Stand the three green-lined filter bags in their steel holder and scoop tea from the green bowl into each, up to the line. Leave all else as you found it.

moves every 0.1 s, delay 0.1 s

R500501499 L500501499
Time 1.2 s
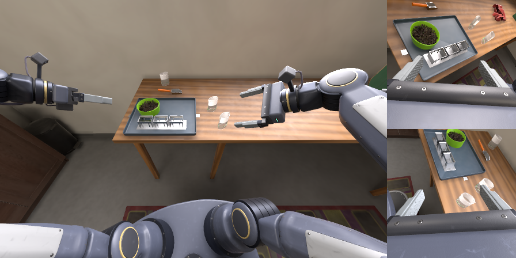C549 R539575335431559542527468591110e578544233 L420573346564558550575463446110e416538246

R500499499 L500499499
R500495499e500495500 L500495499e500495500
R501490500e500488500 L501490499e500488500
R501485499e500482500 L500485499e500482500
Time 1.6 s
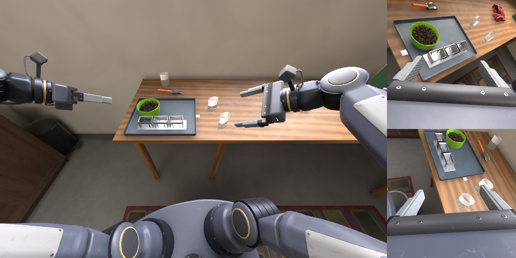C549 R539574335431559542527468591110e578544232 L420573346564558550575463446110e416539246

R500481499e500480500 L500481499e500480500
R500477499e500479500 L500477499e500479500
R500475499e500479501 L501474500e500479500
R500476499e500478500 L500476500e500479500
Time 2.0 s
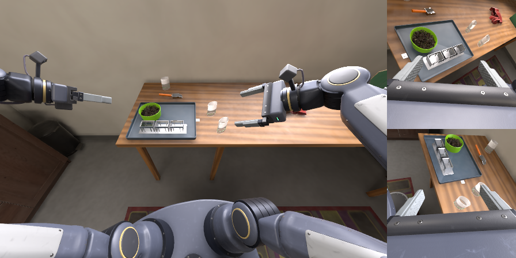C549 R539573335431559542527468591110e578545232 L420572346564558550575463446110e416540246

R500481500e500479500 L500481499e500479500
R500481500e500479500 L500481499e500479500
R500479499e500479500 L501479499e500478500
R500479499e500479500 L500479499e500479500
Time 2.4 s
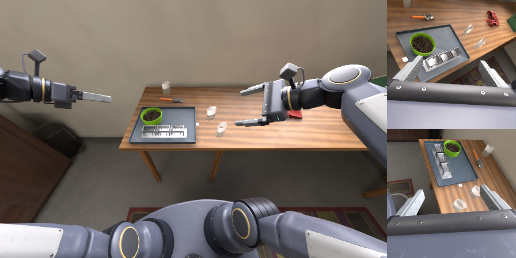C549 R539573335431559542527468591110e578544233 L420571346564558550575463446110e416538246

R500481499e500479500 L500481499e500479500
R501481499e500479500 L500480499e500479500
R501479499e500479500 L500479499e500479500
R500481499e500479500 L501481499e500479500
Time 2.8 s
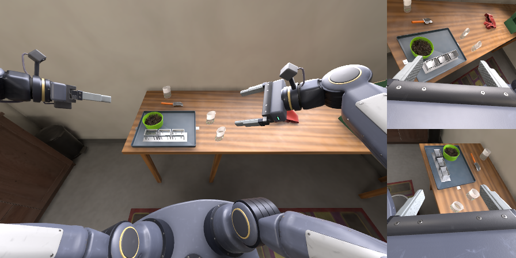C549 R539573335431559542527468591110e578545233 L420571346564558550575463446110e416539246

R500480500e500479500 L500480499e500479500
R500481500e500479500 L500481499e500479500
R500481499e500479500 L500481499e500479500
R500479499e500478500 L501479499e500478500
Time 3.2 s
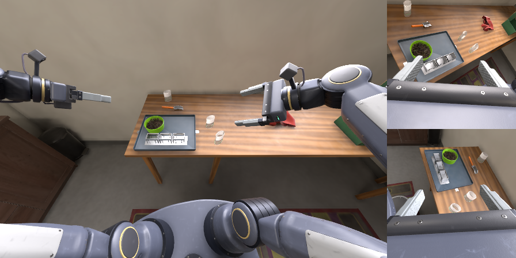C549 R539573335431559542527468591110e578545233 L420572346564558550575463446110e416539246

R500479499e500479500 L501479499e500479500
R500480499e500479500 L500480499e500479500
R501481499e500479500 L500480499e500479500
R501483499e500479500 L500483499e500479500
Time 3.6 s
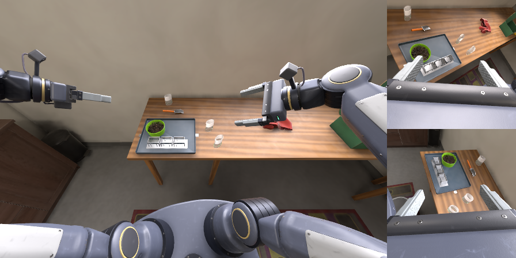C549 R539573335431559542527468591110e578545233 L420571346564558550575463446110e416539245

R500488499e500480500 L501488499e500480500
R500493499e500487500 L500493500e500487500
R500498499
L500500499
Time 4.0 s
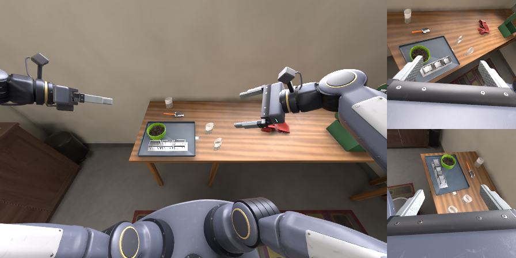C549 R539575335431559542527468591110e578544233 L420574346564558550575463446110e416538246

hold
hold
hold
B500501499
B499505494
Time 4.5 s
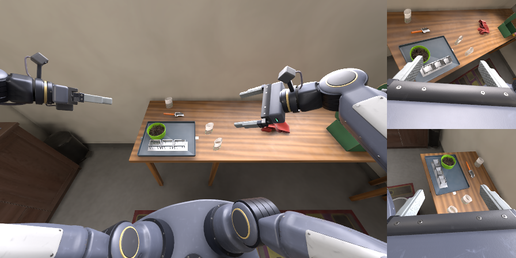C549 R539575335431559542527468591110e578544232 L420573346564558550575463446110e416538246

B499513484
B498522473
B497530465
B497538456
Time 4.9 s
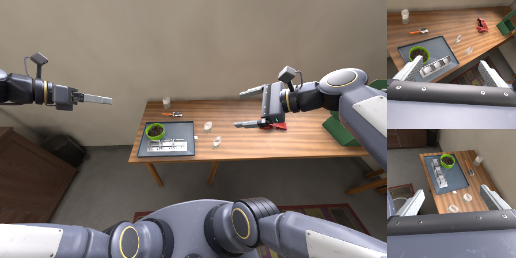C549 R539575335431559542527468591110e576544231 L420573346564558550576464446110e414538246

B497545447
B497551440
B496557433
B497561428
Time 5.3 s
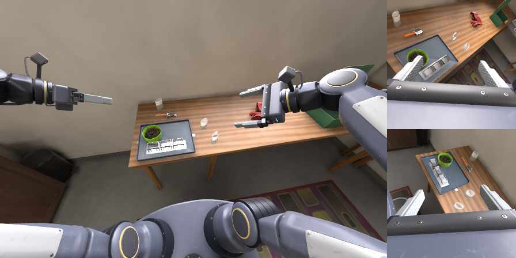C549 R539575335431559542527468591110e577544232 L420573346564558550576463446110e415538245

B497565423
B497568420
B497568420
B497568419
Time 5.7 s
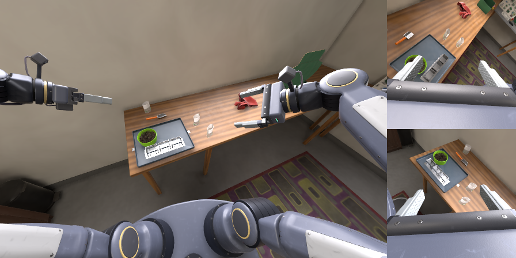C549 R539575335431559542527467591110e578544233 L420573346564558550576463446110e416538246

B497567420
B497566422
B497563425
B496559430
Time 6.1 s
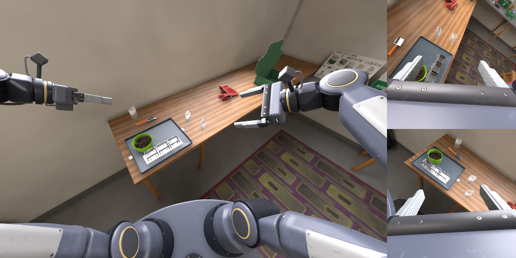C549 R539575335431559542527467591110e574544230 L420573346564558550575463446110e413538247

B496554436
B497549442
B497542451
B497535459
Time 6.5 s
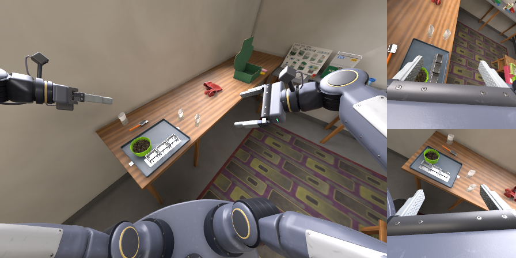C549 R540573336431559542527466590110e578543235 L421573347565557551575463445110e416538251

B498526468
B498517478
B498508488
hold
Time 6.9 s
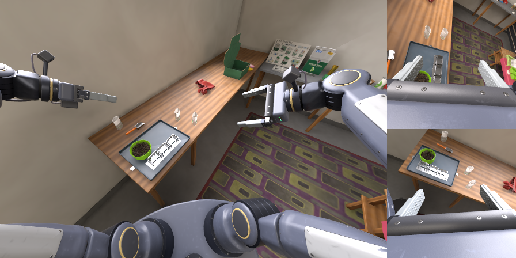C549 R544574337431559542527467591110e585543235 L425573347565557550575463446110e423538246

hold
hold
hold
hold
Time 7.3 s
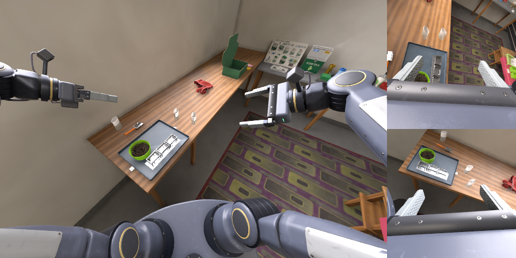C549 R545574336431559542528467590110e584543234 L426572347564558550575464445110e422537245

hold
hold
R503501499 L509507504501498501500
R502501499 L517516511501496502493
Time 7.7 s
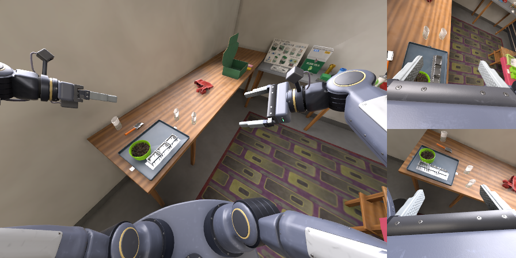C549 R545574336431559542527467590110e584543234 L426573347564558550575463445110e423537245

L526525519501494503500
L532532525501493504487
L535536527501492505500
L535537527501492505491
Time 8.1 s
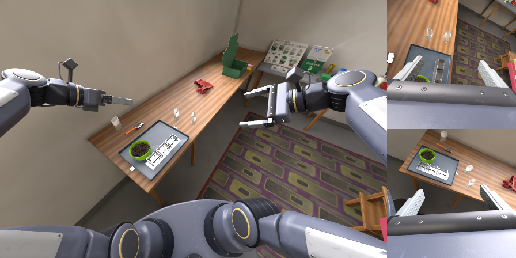C549 R545574336431559542527467590110e584543234 L435582354558559556581468451102e423537246

L536537528502492505500
L535536528502492504494
L535536527501491504500
L536537528501491505495
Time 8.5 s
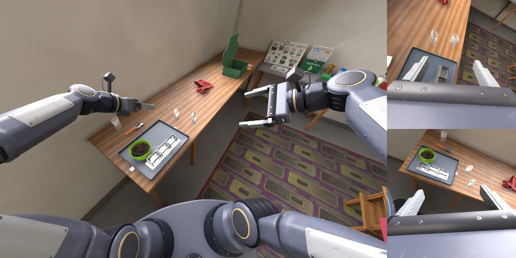C549 R545574336431559542527467590110e584543234 L450597366547561564588474460087e423538255

L536536527502491505500
L536535527502491505495
L536536527501492505500
L536535527501492504495
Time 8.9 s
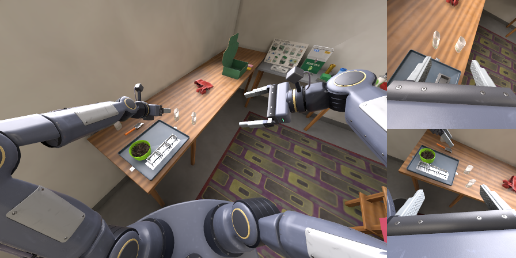C549 R545574336431559542527467590110e584543234 L464613378534562571594481471077e431539271

L536536527501491504500
L535535527502491505495
L536537527502491505500
L535537527502491505495e548524529
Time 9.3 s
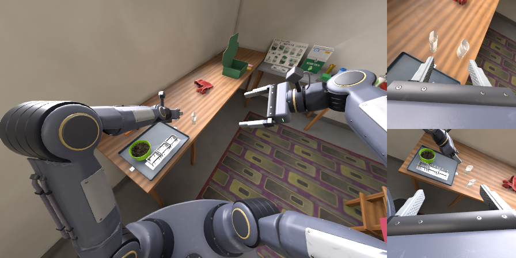C549 R545574336431559542527467590110e584543234 L479628390522562575598488482067e455543286

L534536528501491504500e549529525
L534538528501491505495
L532534526501492504500
L532532524501493504500
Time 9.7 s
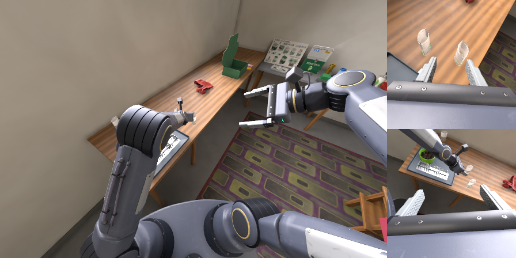C549 R544574336431559542527467590110e584543234 L492643401508561579600495494057e485558296

L527525521501494503500e552553499
L520518515501495502500e535545497
L512511509501497501500e513523501
L507504505501499501497
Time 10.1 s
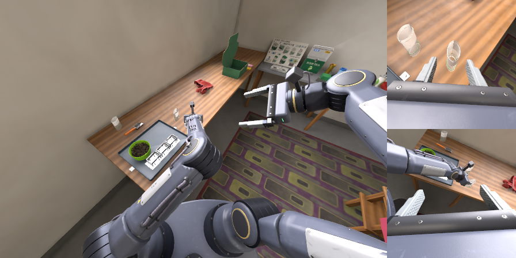C549 R544574336431559542527467590110e583543234 L502653409499560580600499502057e513584293

L504500503500500500497
L504500502500500500497
hold
L504500501
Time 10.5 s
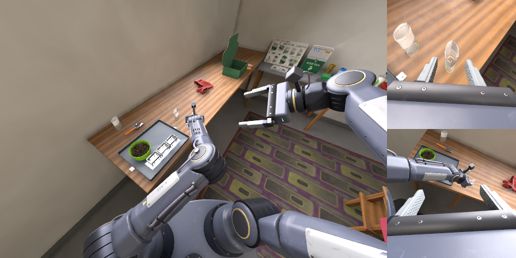C549 R544574336431559542527467590110e583543234 L504655410497560580600499504054e516589293

hold
hold
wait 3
L504500501
hold
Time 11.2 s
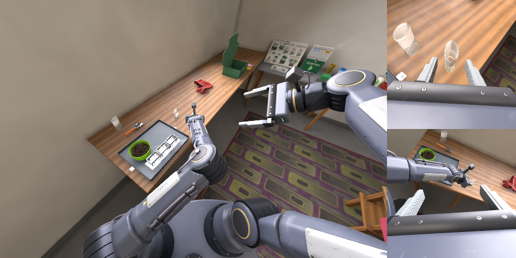C549 R544574336431559542527467591110e583543234 L504655410497560580600500504054e516589293

hold
hold
L503504507
L503509514500500500494e490503514
L502513520e489511519
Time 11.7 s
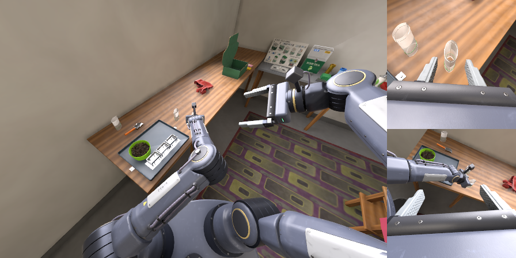C549 R544574336431559542527467590110e583543234 L504655411497560580600499504054e516590293

L501516523500500500490e487513521
L501515523
L502513520500500500497
L503510516500501500500e488508515
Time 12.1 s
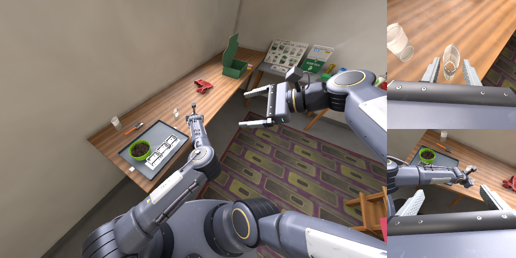C549 R544574336431559542527467590110e583543234 L503662419497560580600500504044e515602299

L503509513e489505512
L503505508501501500500e492498508
Le494491505
L503499502
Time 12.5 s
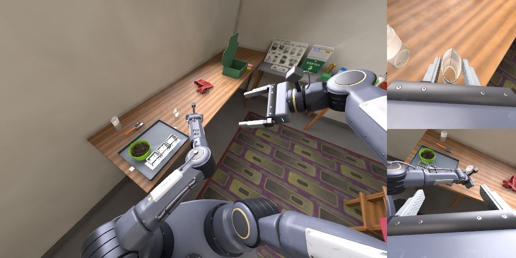C549 R544574336431559542527467591110e583543234 L503665424498560580600499503041e513608303

L503500502500500500487
hold
hold
hold
hold
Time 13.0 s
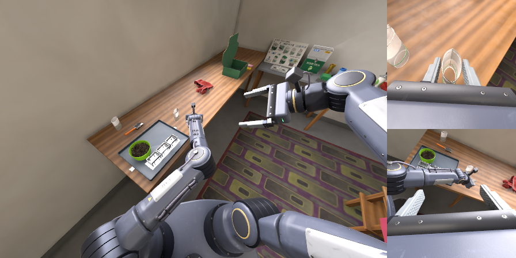C549 R544574336431559542527467590110e583543234 L503665424498560580600499502037e513608303

hold
hold
hold
L502490501500500500497
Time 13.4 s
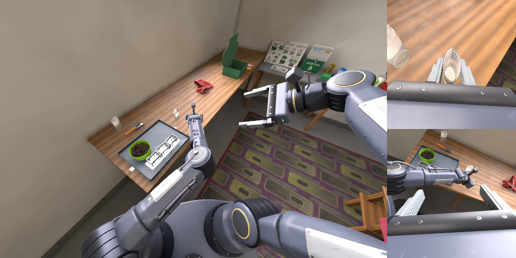C549 R544574336431559542527467591110e583543234 L503665424498560580600499502030e513608303

L500479498e494470501
L497468494e491454497
L494466490499502501500e487446495
L494475489500504501500e481446498
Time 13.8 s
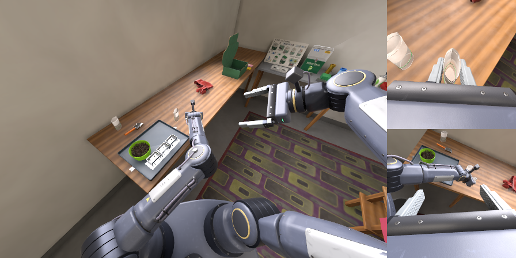C549 R544574336431559542527467591110e583543234 L502657422499559580600499502029e513600301

L494489490500505500496e473450503
L494497491500505500509
L494498492500505500500
L496496491500504500500
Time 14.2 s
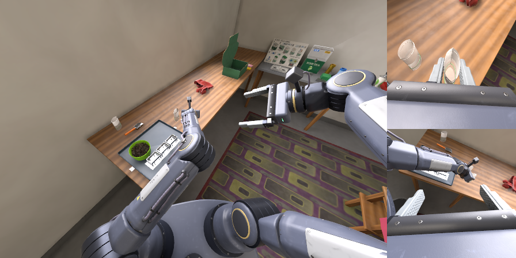C549 R544574336431559542527467591110e583543234 L498651418504559580600500496027e506583300

L499496495
hold
hold
hold
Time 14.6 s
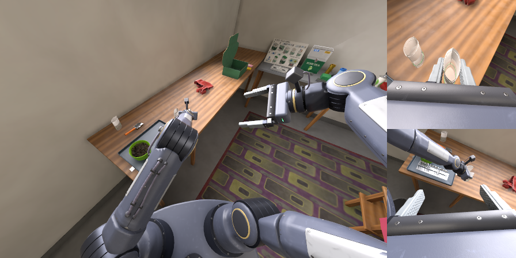C549 R544574336431559542527467591110e584543234 L496650414507559581600499492028e496573302

R502501499 L497502496498501501500e454479512
L494500491498503500500e428469517
L493494489500506500500e418471515
L490494481500509500500e408476510
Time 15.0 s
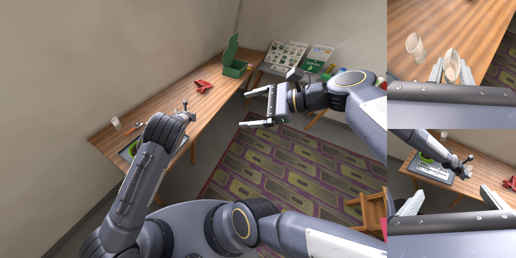C549 R544574336431559542527467591110e583543234 L494651411508560579600499490029e484567305

L483495472500512500500e398481504
L478493467500515500500e397488495
L476494462500517499500e399495486
L475495460500517499500
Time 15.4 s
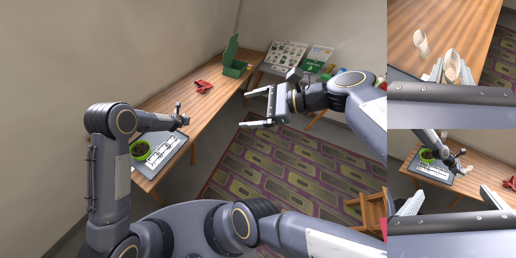C549 R544574335431559542527467591110e584543233 L488649402519560578597500477029e451560307

L474495459500517500500
L474498459500517500500
L476501462500515500500
L481506471499511500500
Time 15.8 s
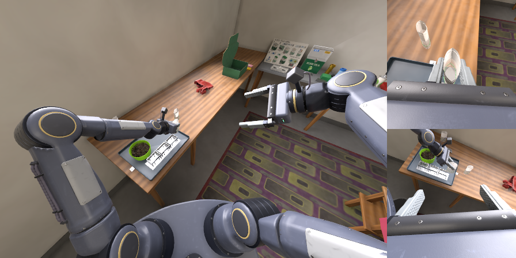C549 R545574336431559542527467591110e584543234 L475646384540559571587500451029e420560297

L490512482
L497512491
L501507496
L502503498
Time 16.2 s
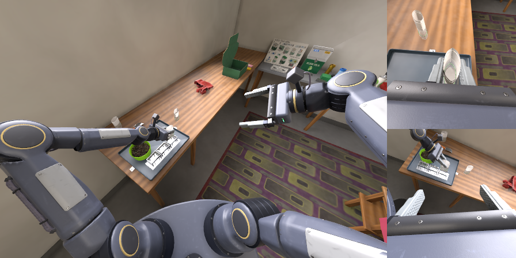C549 R545574336431559542527467591110e584543234 L469649376546559566582500443029e407564292

hold
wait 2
L502501500
L502502501
hold
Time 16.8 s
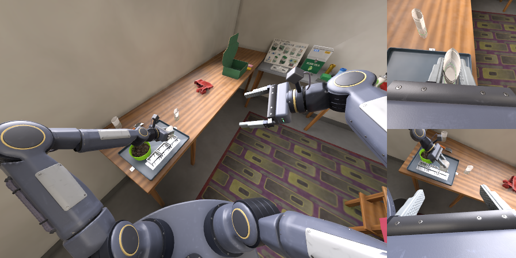C549 R545574336431559542527467590110e584543234 L469649375546559566582500443029e407564292

hold
hold
L503506500501501500500
L504512500501502499500
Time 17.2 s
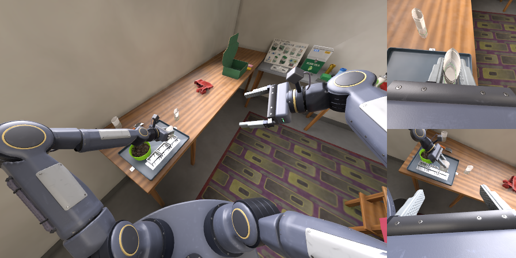C549 R545574336431559542527467590110e584543234 L469650376546559566582500443029e407564292

L503519500501502499500
L503522500
L502523500
L502520500
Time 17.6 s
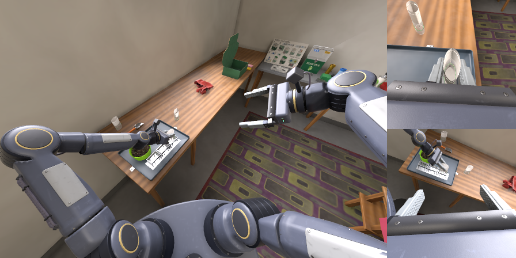C549 R545574336431559542527467590110e584543234 L470657376548558566581500441029e402572296

L502517499
L502512499500500500517
L502507499
hold
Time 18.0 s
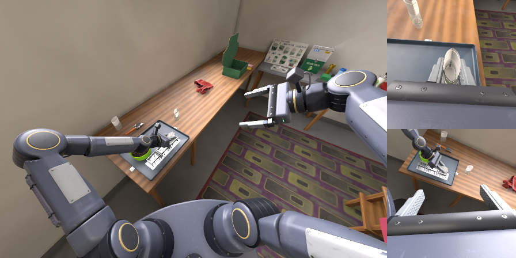C549 R545574336431559542527467590110e584543234 L470664376548558566581500441029e400579299

hold
hold
L502501500
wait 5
L502499499
hold
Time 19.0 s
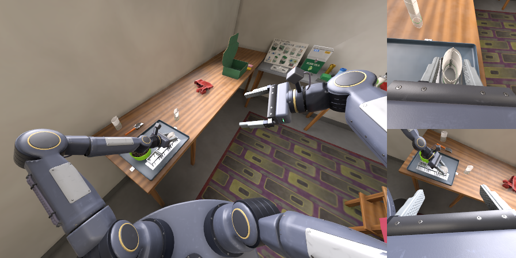C549 R545574336431559542527467590110e584543234 L470664376548558566581500441046e400580299

hold
L502501500
hold
L501499499
L498492495
L495483490
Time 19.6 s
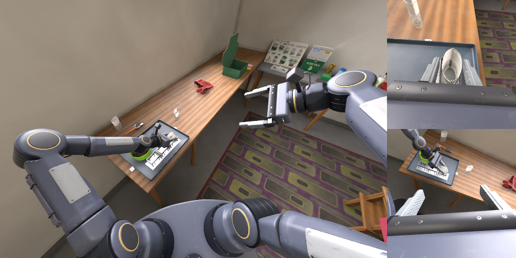C549 R545574336431559542527467590110e584543234 L469664375548558566581500441046e400579298

L492473486
L490469490499498500503
L496480513499492501500
L503495539499488501505
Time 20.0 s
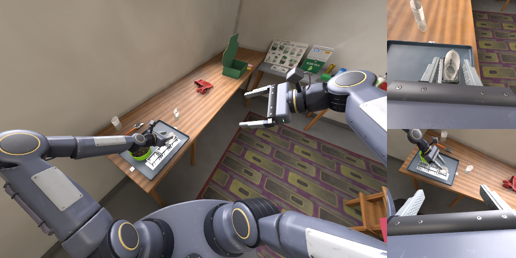C549 R545574336431559542527467590110e584543234 L465653371547558566582499442046e399569290

L508503554499485500500
L507505555499484500500
L507505555499484501500
L506506553499485501504e547503526
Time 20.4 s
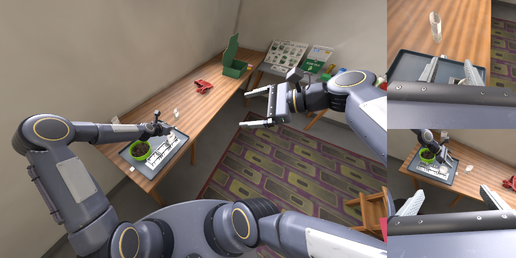C549 R545574336431559542527467590110e584543234 L467652391533559574592499460051e417566301

L506506553499485501500e552506524
L506505548499486501500e552509520
L505504538500489501500
L504502525500492501500
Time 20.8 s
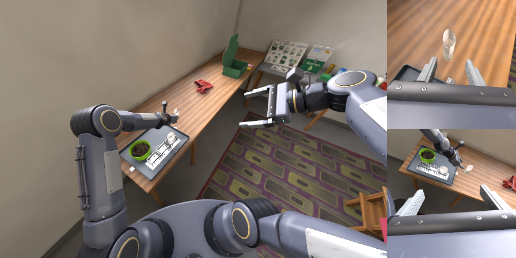C549 R545574335431559542527467590110e584543233 L469654413516560578598499480055e444567312

L502502514
hold
hold
hold
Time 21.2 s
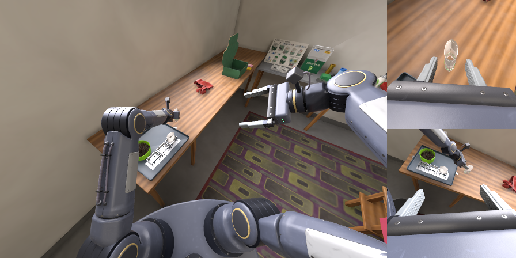C549 R544574335431559542527467590110e584543233 L469655420511561579599500487055e457570315

L502505506500500500497
L503510513
L504515518
L505516521500500500491
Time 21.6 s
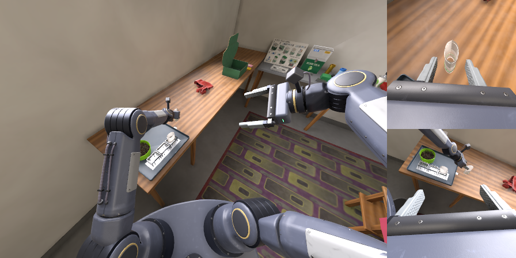C549 R545574335431559542527467590110e584543234 L470657422511560579599500487053e458573316

L504516520
L504514518500500500497
L503511515
L503509512
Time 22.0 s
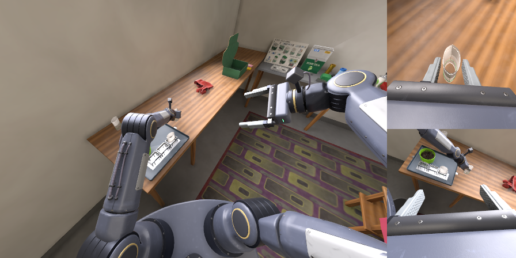C549 R545574335431559542527467590110e584543233 L471663431511560579599500486041e463583321

L503505507
hold
hold
L502500501500500500487
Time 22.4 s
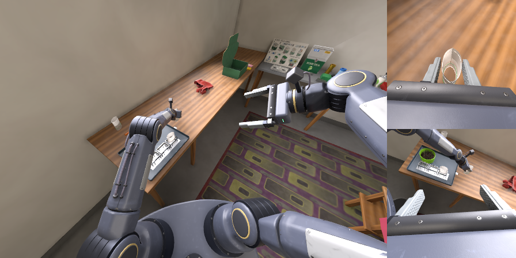C549 R544574335431559542527467590110e584543233 L471666434511560579599500487041e465587322

hold
hold
hold
hold
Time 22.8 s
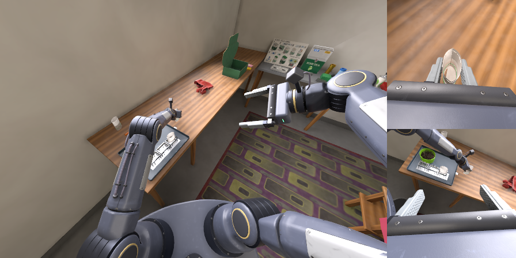C549 R544574335431559542527467590110e584543233 L471665434511560579599499486032e465587322

hold
hold
hold
L501490499
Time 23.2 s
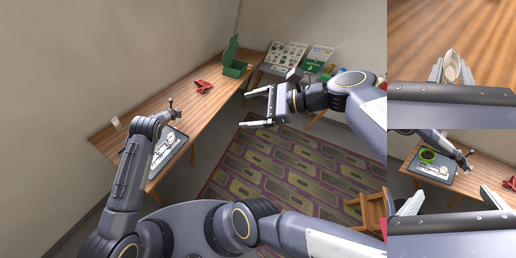C549 R545574335431559542527467591110e584543233 L471665434511560579599499486029e465587322

L500478496
L500466489
L498463481500502501500
L495470468500505501500
